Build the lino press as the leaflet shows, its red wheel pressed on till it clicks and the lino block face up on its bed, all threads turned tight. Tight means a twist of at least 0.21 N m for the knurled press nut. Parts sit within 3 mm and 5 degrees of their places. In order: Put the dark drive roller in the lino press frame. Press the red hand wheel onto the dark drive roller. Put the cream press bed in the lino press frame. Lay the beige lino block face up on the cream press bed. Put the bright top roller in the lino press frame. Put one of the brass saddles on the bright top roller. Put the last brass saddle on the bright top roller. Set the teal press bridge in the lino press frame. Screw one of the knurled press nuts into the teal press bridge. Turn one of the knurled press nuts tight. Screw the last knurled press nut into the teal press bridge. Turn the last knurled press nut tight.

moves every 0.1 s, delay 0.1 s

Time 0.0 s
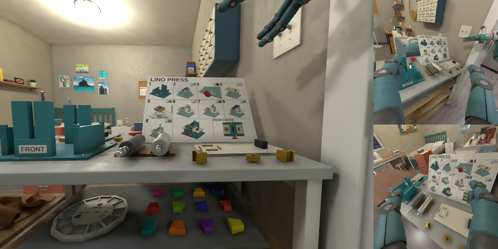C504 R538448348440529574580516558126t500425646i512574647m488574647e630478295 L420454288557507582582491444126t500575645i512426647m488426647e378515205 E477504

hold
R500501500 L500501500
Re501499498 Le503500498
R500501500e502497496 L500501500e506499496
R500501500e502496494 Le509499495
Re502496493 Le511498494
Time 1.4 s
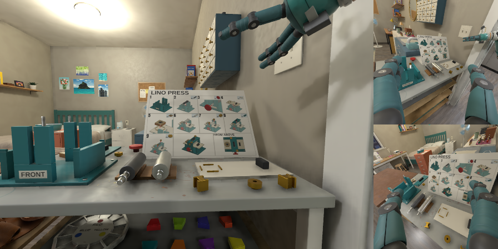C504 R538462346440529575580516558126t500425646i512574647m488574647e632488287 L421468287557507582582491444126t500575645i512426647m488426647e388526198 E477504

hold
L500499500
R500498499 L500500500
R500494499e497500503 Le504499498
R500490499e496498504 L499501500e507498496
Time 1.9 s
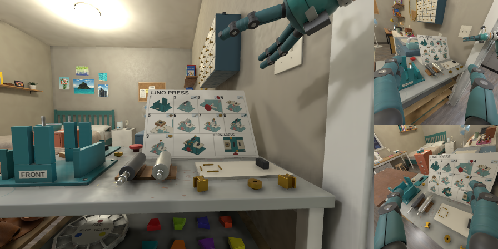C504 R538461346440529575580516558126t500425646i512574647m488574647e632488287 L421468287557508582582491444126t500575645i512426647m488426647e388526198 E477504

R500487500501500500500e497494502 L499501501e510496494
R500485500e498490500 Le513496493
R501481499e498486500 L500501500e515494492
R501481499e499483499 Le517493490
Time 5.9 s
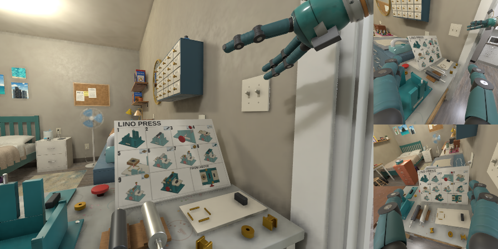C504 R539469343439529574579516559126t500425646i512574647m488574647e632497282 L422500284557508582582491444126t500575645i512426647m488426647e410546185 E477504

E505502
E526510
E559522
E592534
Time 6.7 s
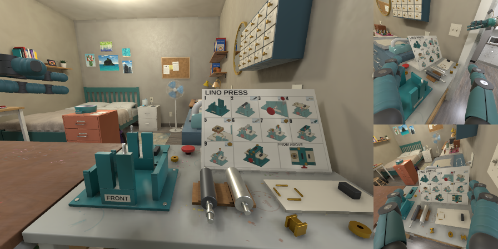C515 R590466311484529594598516512126t500425646i512574647m488574647e640494212 L458497317590508543544491411126t500575645i512426647m488426647e399542237 E507515

hold
hold
hold
hold
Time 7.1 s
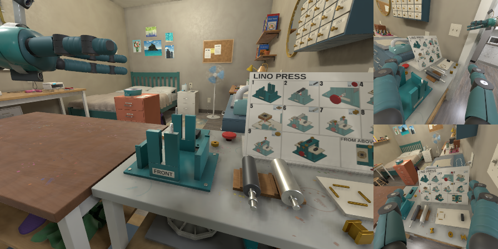C518 R602464294501529596599516494126t500425646i512574647m488574647e634492188 L474495324596508527527491404126t500575645i512426647m488426647e402541255 E517519

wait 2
L504502501499499502500t500498500i500502500m500502500
L508505503497499504500t500490500i500510500m500510500
L516508505494498507500t500488500i500512500m500512500
L524512508490496511500t500489500i500511500m500511500
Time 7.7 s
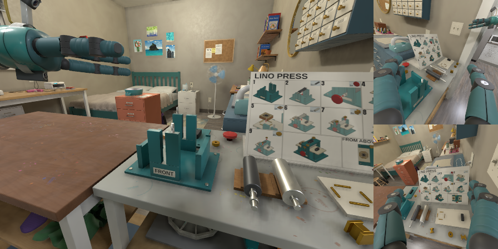C518 R603464294501529596599516494126t500425646i512574647m488574647e634492188 L476496325596511527528490405126t500572646i512429647m488429647e402540257 E517519

L533517510488494515500t500492500i500511500m500511500
L539522511486493518500t500493500i500511500m500511500e508482538
L542524512486491520500t500494500i500511500m500511500e519481544
L543526512486489521500t500494500i500511500m500511500e528481545
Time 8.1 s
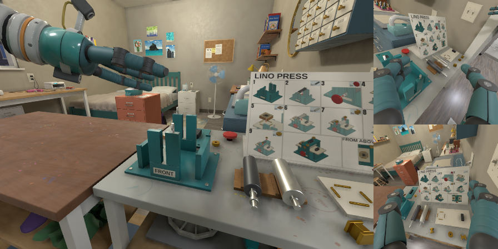C518 R603464294501529596599516494126t500425646i512574647m488574647e634492188 L489504329589535530538480410099t500560646i512444647m488444647e402534269 E517519

L543528511487487521500t500494500i500511500m500511500e537482543
L543529510487485520500t500493500i500511500m500511500e545484539
L543530509488484519500t500492500i500505500m500505500e552486533
L543531508489484518500t500491500i500505500m500505500e557486526
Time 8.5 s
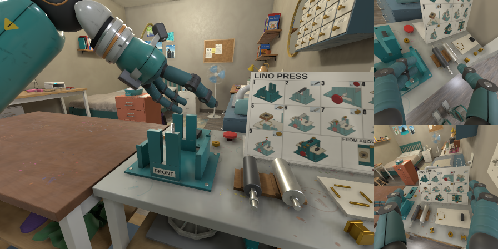C518 R603464294501529596599516494126t500425646i512574647m488574647e634492188 L510519334563569535564479426076t500551646i512458647m488458647e424525290 E517519

L543533506489483518500t500491500e558486520
L543534505490482517500t500499500i500504500m500504500e553477520
L542535505490482515500t500487498i500514498m500514498e548469520
R500500500 L539533506491482514500t500499500i500501500m500501500e548467516
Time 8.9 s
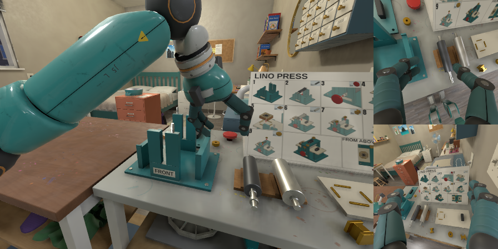C518 R603464294501529596599516494126t500425646i512574647m488574647e634492188 L526532337537586535582487445065t500543646i512461647m488461647e442519297 E517519

L533529505492484512500t500486498i500508499m500508499e547472508
L526524504493488509500t500502500i500493500m500493500e540477503
L518516502495492505500i500495500m500495500e528484499
L510510501497495503500e518493497
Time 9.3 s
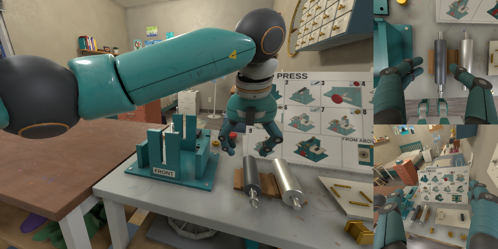C518 R603464294501529596599516494126t500425646i512574647m488574647e634492188 L539545339513594530594498466050t500534645i512467646m488467646e462506302 E517519

L504504501
hold
L500500500500500500500i500499500m500499500
hold
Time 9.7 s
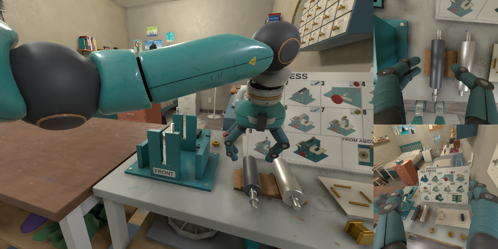C518 R603465294501529596599516494126t500425646i512574647m488574647e634493188 L542548339509596528596500471060t500540645i512462646m488462646e467504301 E517519

hold
L501506499t500496500i500504500m500504500
L502512498t500495500i500505500m500505500
L502517497500501500500
L501518497t500495500i500505500m500505500
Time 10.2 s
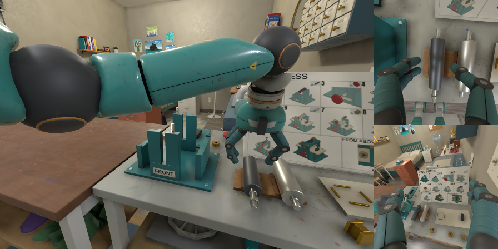C518 R603465294501529596599516494126t500425646i512574647m488574647e634493188 L542550339508596528596500471056t500537645i512464646m488464646e467505300 E517519

L500518498500501499500t500495500i500505500m500505500
L500515500t500495500i500505500m500505500
L500512501t500495500i500505500m500505500
L500508500t500495500i500505500m500505500
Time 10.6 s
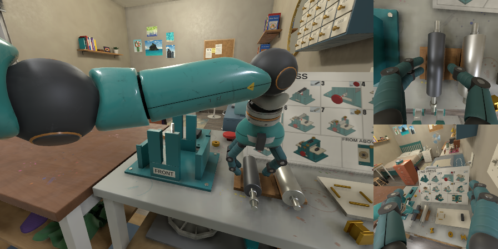C518 R603464294501529596599516494126t500425646i512574647m488574647e634493188 L543558338510596528595499469044t500531645i512470646m488470646e466509299 E517519

Lt500495500i500505500m500505500
L500501500t500495500i500505500m500505500
Lt500495500i500505500m500499500
Lt500495500i500505500m500499500
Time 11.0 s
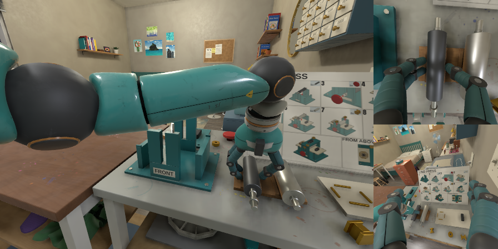C518 R603464294501529596599516494126t500425646i512574647m488574647e634493188 L543560338510596528595499469035t500526645i512474646m488474647e466509299 E517519

Lt500488496i500510497m500510497
Lt500475489i500521493m500523493
Lt500470485i500526490m500527491
Lt500477490i500522492m500520494
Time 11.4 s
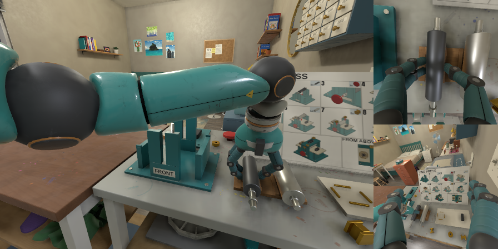C518 R603464294501529596599516494126t500425646i512574647m488574647e634493188 L543560338509596528595500469029t500522645i512476647m488476646e466509299 E517519

Li500521492
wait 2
L500497500
L498493501
L493484503t500475488i500522491m500520493
L487473507500500500500t500471486i500525490m500523492
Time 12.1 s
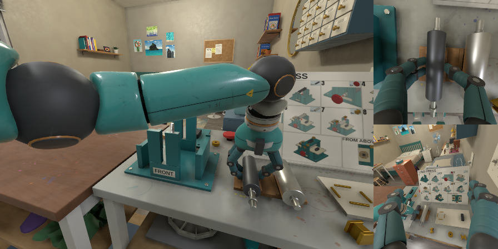C518 R603465294501529596599516494126t500425646i512574647m488574647e634492188 L542559338509596527595500469029t500523645i512476647m488476646e466509299 E517519

L479464510499500500500t500468483i500528488m500526490
L471457512t500467482i500529487m500527489e478488512
L463455516498499500500
L459457518
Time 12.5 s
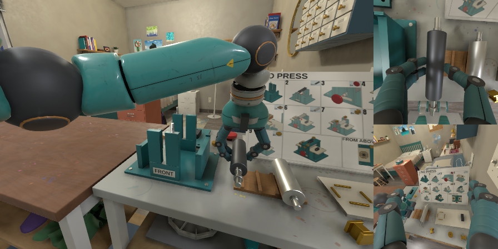C518 R603464294501528596599516494126t500425646i512574647m488574647e634492188 L534546342509596527595500469029t500522645i512476646m488476646e459505303 E517519

L457458518499500500500
L456459518e465479510
L456463518500500499500e463476509
L457468517e464479506
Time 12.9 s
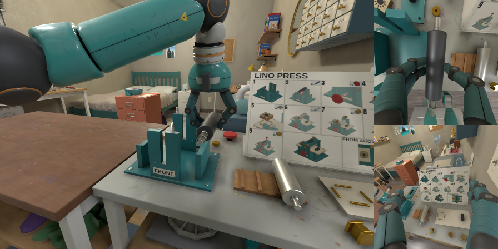C518 R603464294501528596599516494126t500425646i512574647m488574647e634492188 L513527351510596525595498470029t500522644i512476646m488476646e440495309 E517519

L462481515e471488501
L469494513501500501500e477496498
L478506510502500501500e482503497
L486513507502500501500e488506497
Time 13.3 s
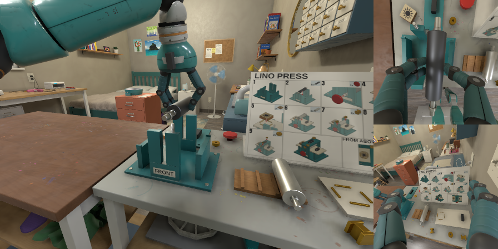C518 R603464294501528596599516494126t500425646i512574647m488574647e634493187 L499521357510596526595498470029t500522644i512476646m488476646e432492309 E517519

L493513504e494506497
L497509502501499501500e497504498
Le499502499
L500500499
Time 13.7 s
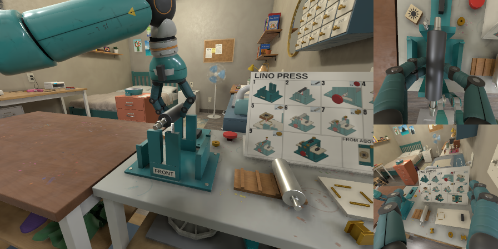C518 R603464294501529596599516494126t500425646i512574647m488574647e634492187 L495527359509596528595500470029t500522644i512476646m488476646e428495308 E517519

hold
hold
hold
hold
L500500499
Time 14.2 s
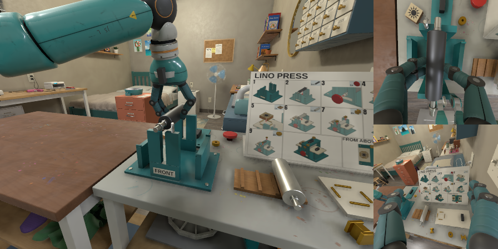C518 R603464294501529596599516494126t500425646i512574647m488574647e634492188 L495528360508596528596500471029t500522644i512476646m488476646e428495308 E517519

L501502499499500500500
L501506499
L501509499499500500500
L500513499
